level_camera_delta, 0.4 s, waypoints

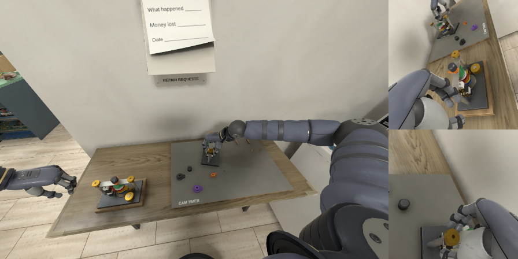R 87 525 445, 2 100 -1, -73 2 68, 34, tips 15 23 124, 24 71 126, 7 71 125, -10 40 65, -21 39 60. L -459 465 205, 6 100 3, -85 7 -53, 18, tips 15 -30 124, 24 -63 126, 6 -63 125, -10 -40 66, -21 -39 60. Base. Camera 1509, 0 65 76, 100 0 0

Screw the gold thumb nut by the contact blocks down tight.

R500499503500442502501t500500500i500500500m500500500r500500500l500500500 L500500500500500500501t500500500i500500500m500499500r500500500l500500500 B500500500
